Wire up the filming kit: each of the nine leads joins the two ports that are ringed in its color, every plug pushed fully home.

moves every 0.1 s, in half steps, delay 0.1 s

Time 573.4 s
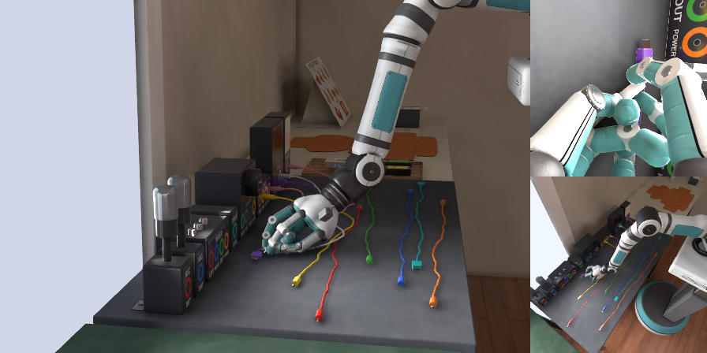C512 R508622657428566478453477585022t500514625i525492647m515521647r515490604l523508580e590487688

R502502502502500491500t500514475
R502500502
hold
hold
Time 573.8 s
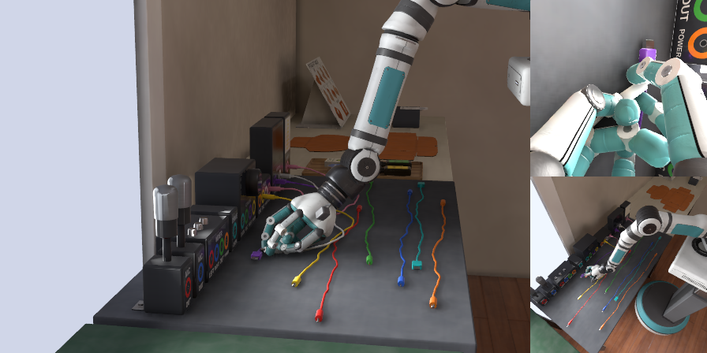C512 R508623657432570479452478585023t500513624i525492647m515521647r515489603l523508580e590486688

hold
Ri490503500m495492500
hold
Rm495493500
Ri492503498m495493498
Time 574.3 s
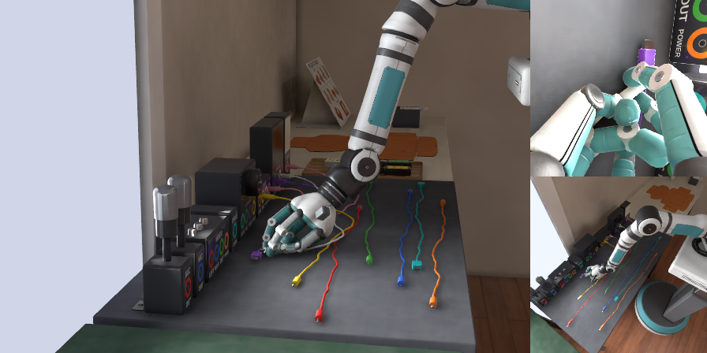C512 R508622657431570479452478585019t500514625i520493648m512517648r515490603l523508580e590486688

Ri489505496m494489497
Ri486507494m492486495
Ri484508492m492485493
Ri485510491m493483490
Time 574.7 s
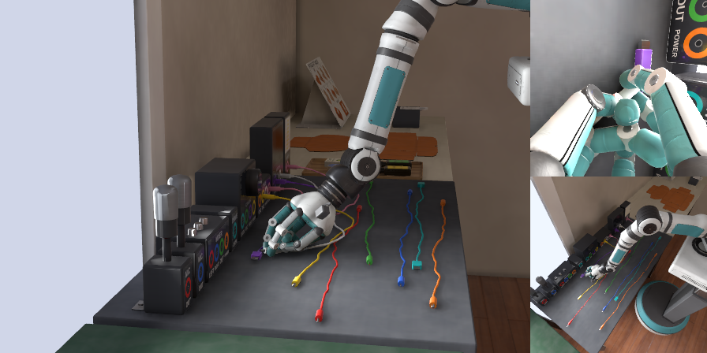C512 R508622657431569479452478585017t500514624i516493648m509516649r515489603l523508580e590486688

Ri486511489m495483490
Ri489512490m498483491
Ri491513491m501483491
Ri492515491m503483491
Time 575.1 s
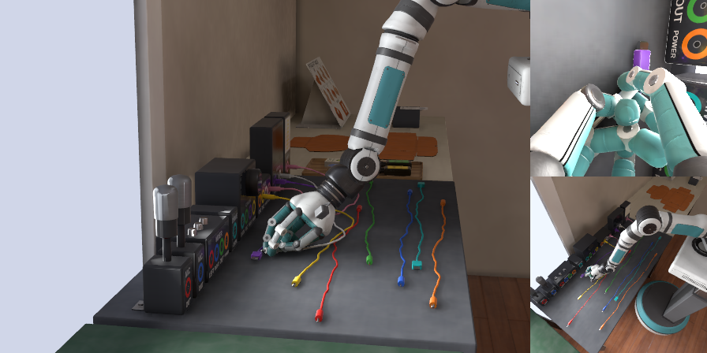C512 R507622657431569479452478585017t500514624i514493646m508515648r515489603l523508580e590486688

Ri493516492m504481491
R509500502t500514477i492517493m503480490
R511484504502502498500i492518494m502478490
R513464504
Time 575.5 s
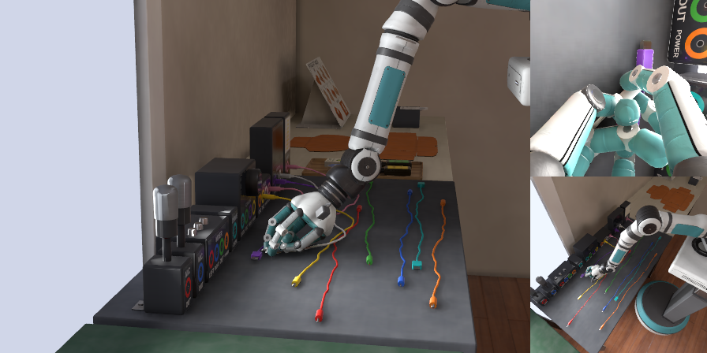C512 R509621657431570479452478585018t500514625i516494647m510515647r515489603l523508580e590485688

R516450501500504500500
R523448504500506500500
R525448512500508500500
R524448522500508500500
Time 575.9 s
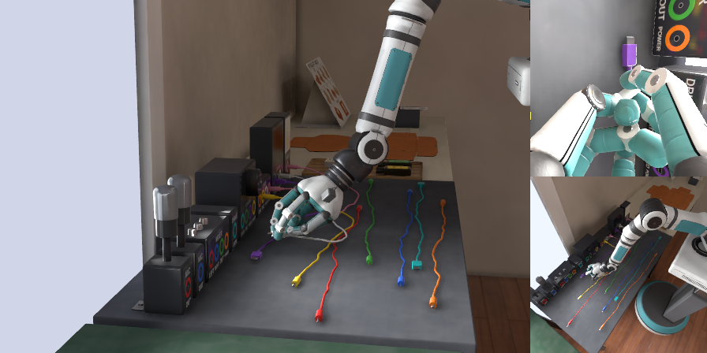C512 R512612657431570482455478587017t500514624i516494648m510515647r515489603l523508580e593477687

R526450538500510500500
R527450554500512500500
R527452566500512500500
R526454574500512500500
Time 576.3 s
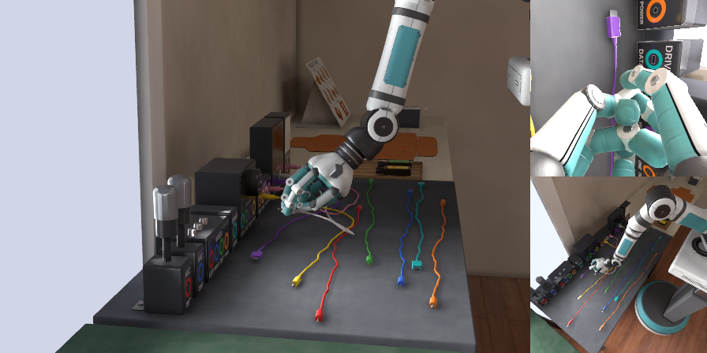C512 R518600669429570488463478590017t500514625i517494648m510515646r515489603l523508580e597462692

R526458583500512500500
R527462589502514498500
R526468595502514498500
R523474598500514500500
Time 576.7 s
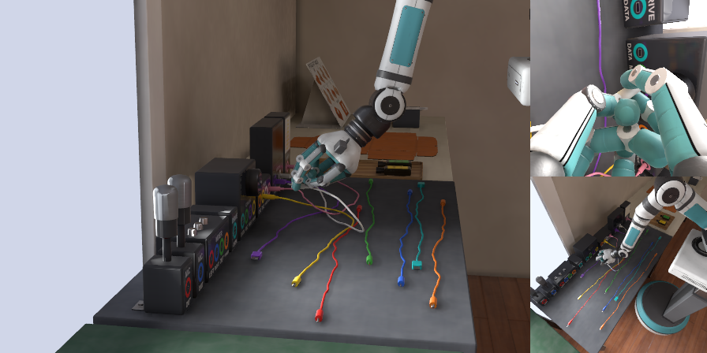C512 R523592688429571495471478593017t500514624i517494648m510514646r515489602l523508579e600452702

R517484601500514500500
R513496601500514500500
R509508602500516500500
R507518600502516500500
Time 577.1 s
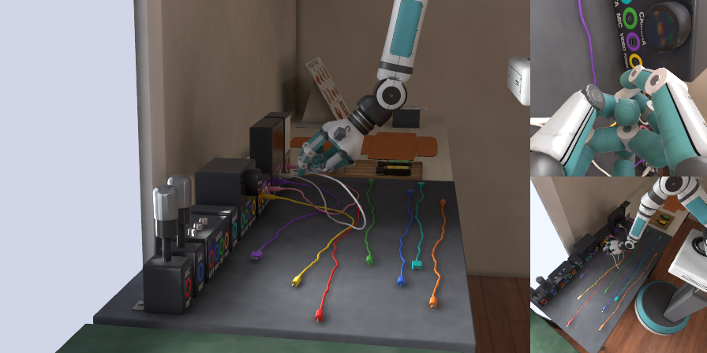C512 R526591710429571502481479596017t500514624i517494648m509514646r515489602l523508579e599449713

R503526599502514500500
R500532596500512500500
R497536590500512500500
R494538585500512500500
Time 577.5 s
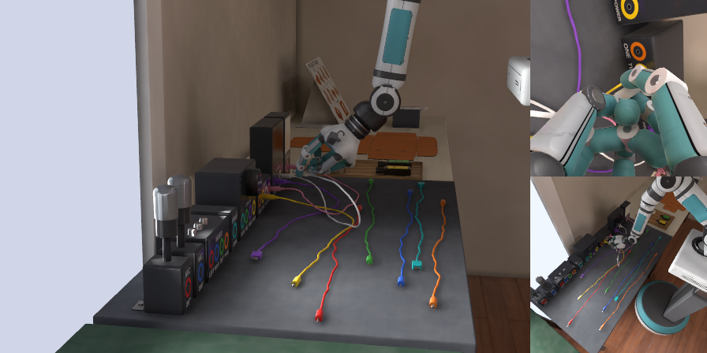C512 R526599730430571509491479597017t500514624i517494648m509514646r515489602l523508579e595455725

R490538575500510500500
R486540566500510500500
R479540551
R474540533500504500500
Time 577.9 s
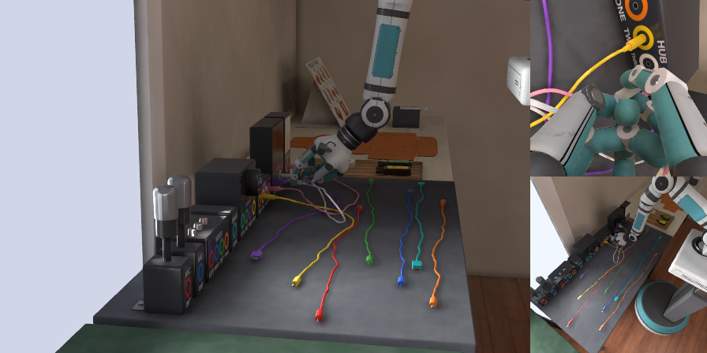C512 R522608745431571513497479598017t500514624i517494648m509514646r515489602l523508579e590464733

R471536518
R475528509
R487514505
hold
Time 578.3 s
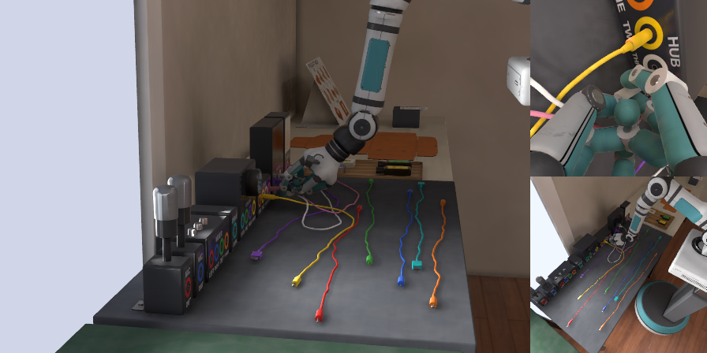C512 R517614747431571514498479598017t500514624i517494648m509514646r515489602l523508579e587471735

hold
R498496500499498494500
R493496503497496486500
R489494506495494485500
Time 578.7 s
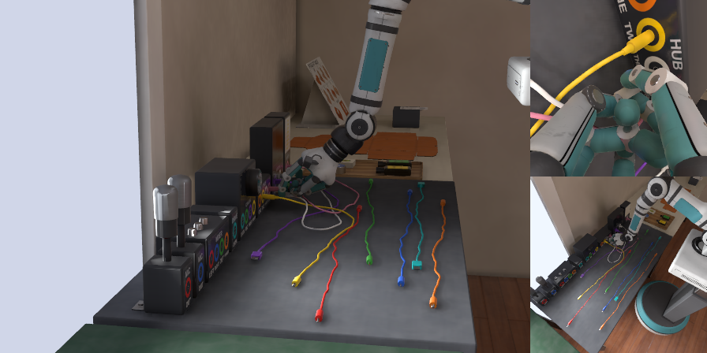C512 R516614747433573513496479598017t500514624i517494648m509514646r515489602l523508579e587471735

R489494506495494483500
R489494506495494483500
R491494506497494484500
R491496506
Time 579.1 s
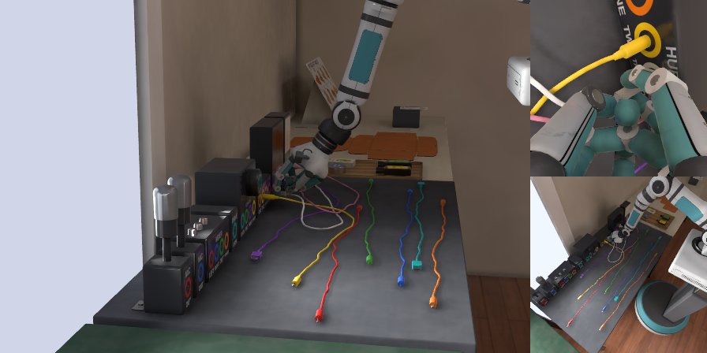C512 R513614748444582507489484598017t500514624i517494648m509514646r515489602l523508579e589468737

R491496504
R492498501
R494498501
R494498503
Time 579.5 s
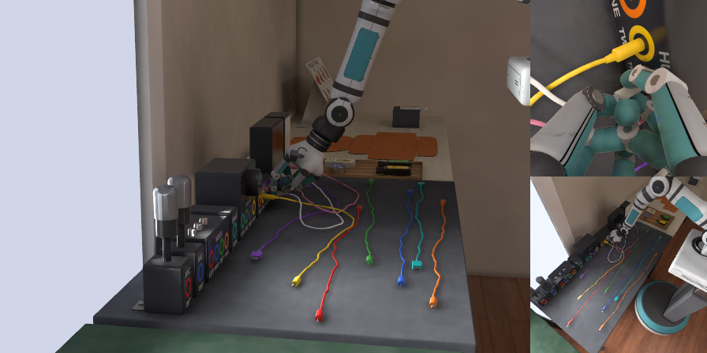C512 R511613748445583507488484598017t500514624i517494648m509514646r515489602l523508579e589469737

R496496503
R496496503
R496496501
hold
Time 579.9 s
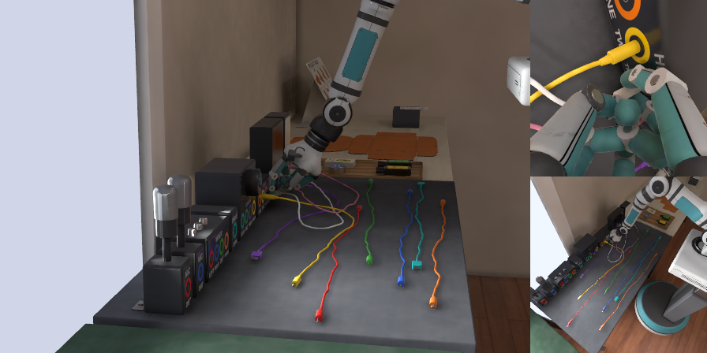C512 R510613749445583507488484598017t500514624i517493648m508513645r515489602l523508579e588469737

R498498502
Ri498502498m502500502
Ri496504496m504501503
Ri495506495m506501504
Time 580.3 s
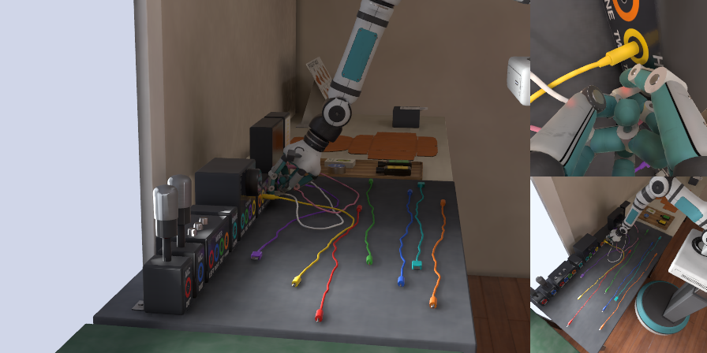C512 R510613749445583507488484598017t500515624i517492648m507514646r515489602l523508579e588469737

Ri494509494m509500503
R501498504i494510494m510497501
Ri494511496m511493499
R501498504
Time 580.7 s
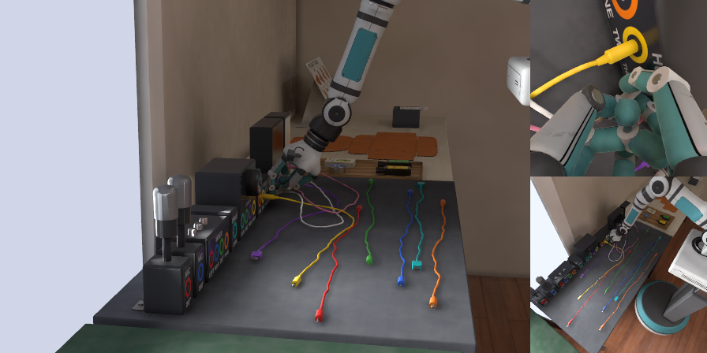C512 R510613749445583507488484598021t500515623i514496644m512519650r516489602l523508579e588469738

hold
hold
R500496502i506497504
Ri511495506
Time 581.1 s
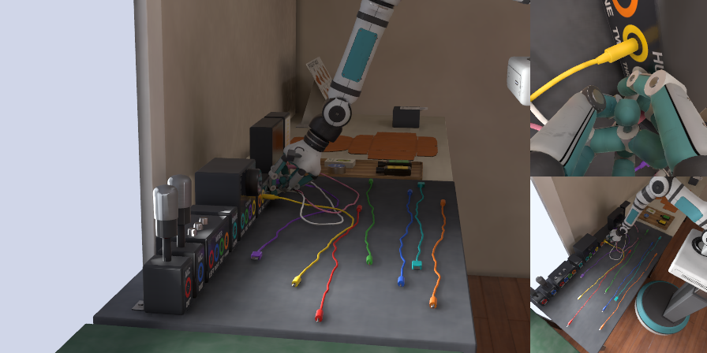C512 R510613750445583507488484598023t500515624i512496645m515519650r516489602l523508579e588469738

Ri513494506
Ri514499505m501494498
Ri509506503m499495498
Ri501513499m499496498
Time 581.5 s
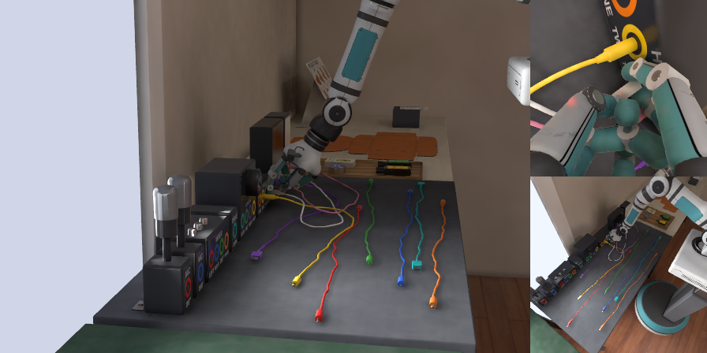C512 R510613750444583507488484598020t500515623i525489651m516512648r516489602l523508579e588469738

hold
Rm499495498
Ri500508499m500493497
R510498500m500493497
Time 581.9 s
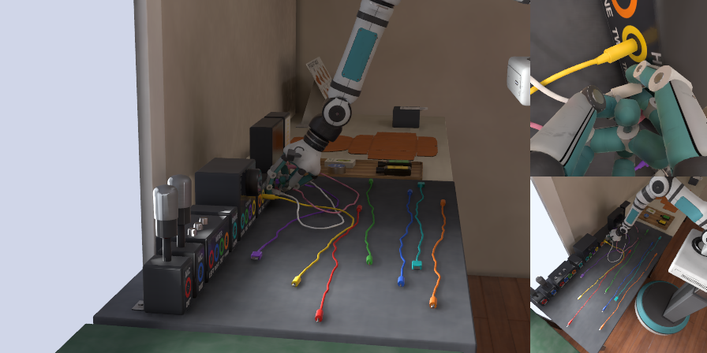C512 R510613749445583507488484598019t500515624i524493651m514513648r516489602l523508579e588469738

R520496498i500507499
R528494497i498506499m500495498
R531494494500502498500i495504498
R531492490500504498500i493503497m502498499
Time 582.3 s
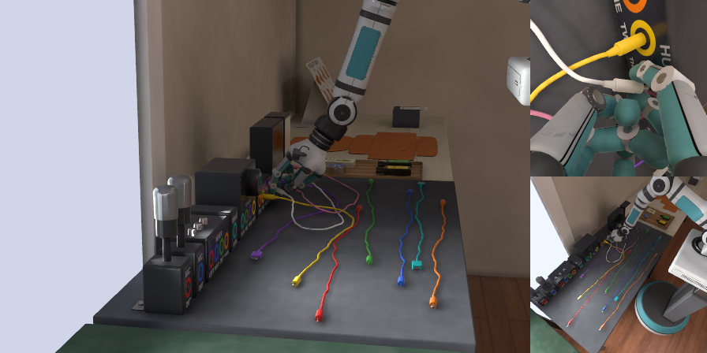C512 R515612749445583507489484598018t500515623i527495651m512511646r516488601l523508579e589467737

R530488484500508500500
R530486476500510500500
R529484470502512500500
R524484463502510500500
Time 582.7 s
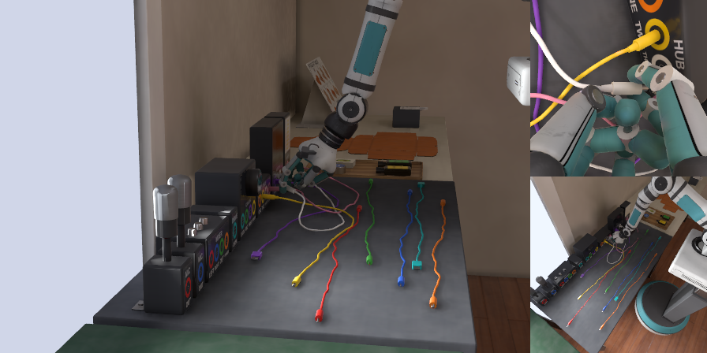C512 R520610744446583511496483599018t500515623i525494650m512511646r516489601l523508579e591462733

R519488452500506500500
R514494444500500500500
R511498441500496500500
R508500437500494500500
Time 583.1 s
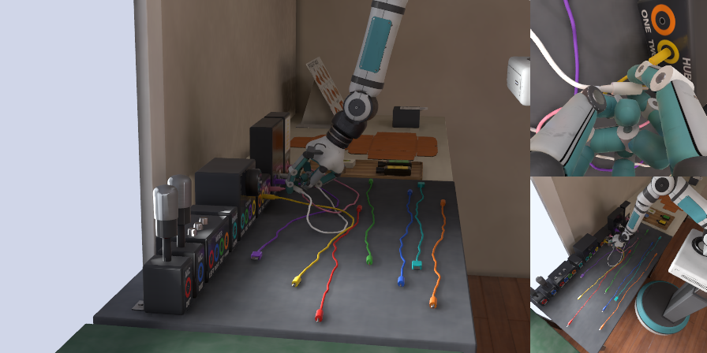C512 R524609732446583512497483598018t500515623i525494650m512511646r516488601l523508578e592460724

R506500436500490500500
R504504434500486500500
R501506433500484500500
R497506429498482500500
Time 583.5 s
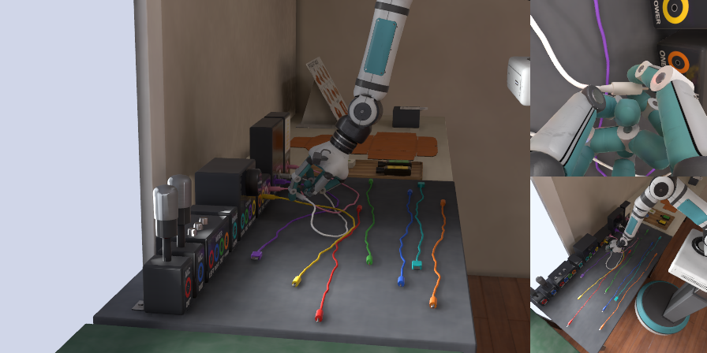C512 R524610719445583509489483598018t500515623i525494650m512511646r516488601l523508578e592461718

R495506430498480500500
R493508430500476500500
R493510430500476500500
R492510428498476500500
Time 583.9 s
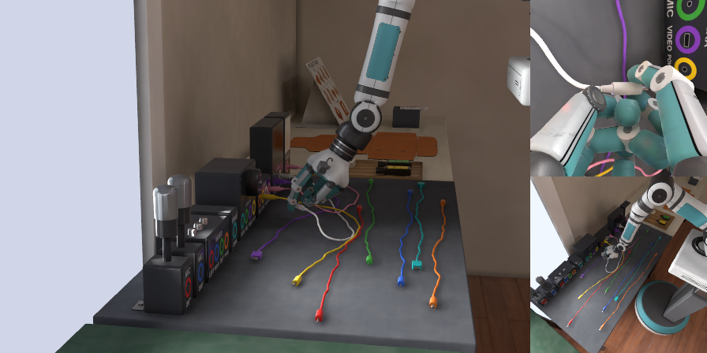C512 R522612703445583500474483595018t500515623i525494650m512511646r516488601l523508578e591463710

R493508430498474500500
R490508435498474500500
R490508437500474500500
R488506439500474500500
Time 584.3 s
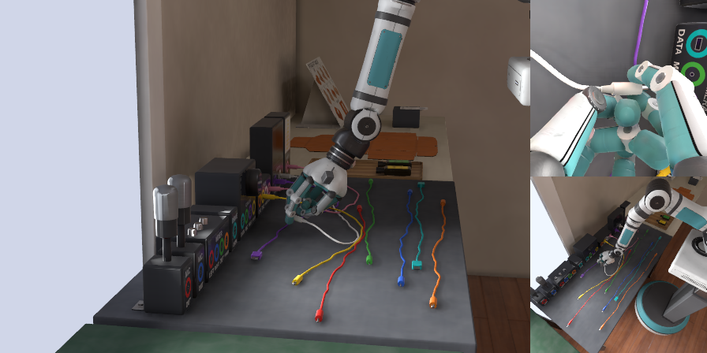C512 R520614688446583489456483588018t500515622i525494650m512511646r516488601l523508578e591467705

R488506439498474500500
R490506445498476500500
R490504447500476500500
R488504447500474500500
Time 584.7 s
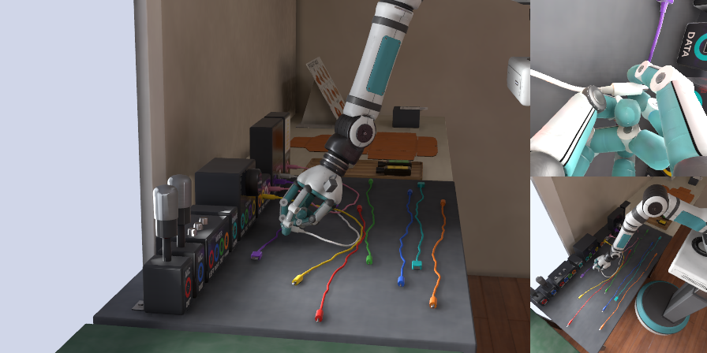C512 R517616673449583478439483577019t500515623i525494650m512511646r516488601l523508578e590471699

R486502450498474500500
R487506456498476500500
R491510463500480500500
R495514474500488502500
